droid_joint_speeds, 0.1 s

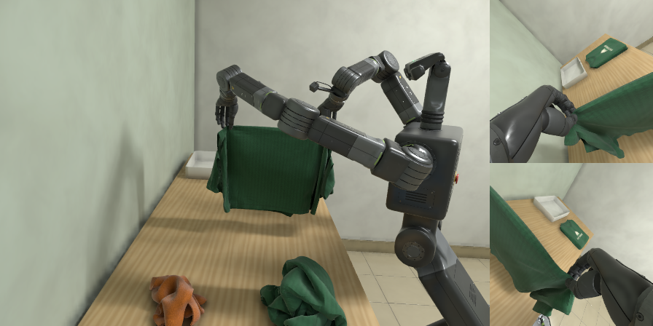R joints 143 6 -101 101 112 -103 130, 352 -3 409, 0 1 -100, 69 -73 0, 0, tips 15 43 123, 18 58 126, 4 57 125, -13 51 122, -28 53 109. L joints 114 23 -97 40 126 -71 -36, 651 162 409, 6 -6 -100, -61 79 -9, 0, tips 16 -45 121, 20 -60 125, 5 -58 125, -13 -53 122, -28 -54 110. Torso joints 313. Base. Camera -106 1280 678, 50 -82 -29, -84 -53 5

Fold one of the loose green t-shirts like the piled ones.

[0.01, 0.01, 0.01, 0.02, 0.01, 0.00, 0.01, 1.00, 0.000, 0.000, 0.000, 0.000, 0.000, 0.000, 0.000, 0.000, 0.000, 0.000, 0.000, 0.000, 0.000, 0.000, 0.000, 0.01, 0.02, 0.00, 0.04, 0.00, 0.01, 0.02, 1.00, 0.000, 0.000, 0.000, 0.000, 0.000, 0.000, 0.000, 0.000, 0.000, 0.000, 0.000, 0.000, 0.000, 0.000, 0.000, 0.000, 0.000, 0.000, 0.00]
